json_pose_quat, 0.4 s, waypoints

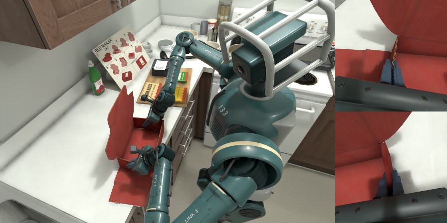R 465 -102 41, 55 4 -83, 9 -100 1, 8. L 453 141 44, 75 -5 -66, -6 -100 1, 3. Base. Camera 170 554 788, 19 -70 -69, -97 -23 -3
{"right": {"position": [0.465, -0.102, 0.041], "rotation": [0.010, -0.956, -0.043, -0.289], "gripper": 0.008}, "left": {"position": [0.453, 0.141, 0.044], "rotation": [0.016, 0.910, -0.028, 0.413], "gripper": 0.003}, "base": [0.000, 0.000, 0.000]}

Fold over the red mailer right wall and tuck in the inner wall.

{"right": {"position": [0.464, -0.099, 0.034], "rotation": [0.019, -0.958, -0.050, -0.281]}, "left": {"position": [0.453, 0.141, 0.043], "rotation": [0.014, 0.913, -0.031, 0.405], "gripper": 0.006}}
